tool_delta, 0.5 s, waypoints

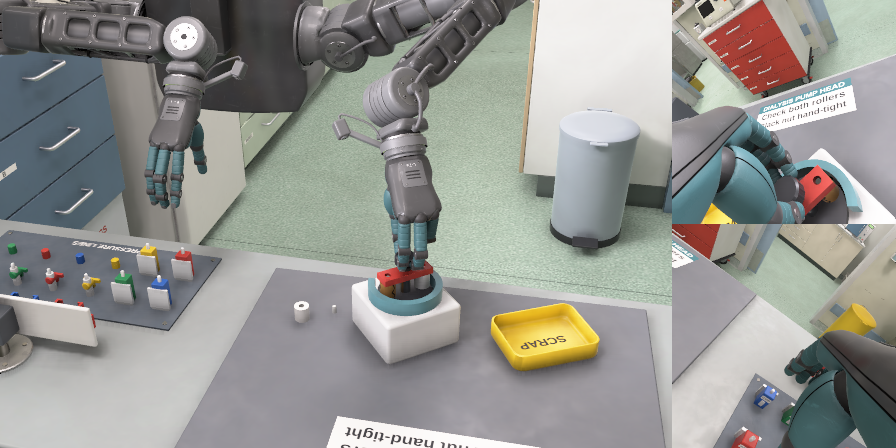R -259 576 1130, 0 100 0, -27 0 -96, 96, tips 15 -12 123, 21 106 124, 4 106 125, -13 107 122. L 77 606 945, -1 100 0, -22 0 98, 22, tips 16 -29 124, 24 -65 125, 7 -66 125, -10 -43 56. Camera 753, -2 50 86, 100 3 0

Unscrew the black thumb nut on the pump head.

R501500500500500500500 L494497499501499365486t499482495i498506498m499509498r500500500
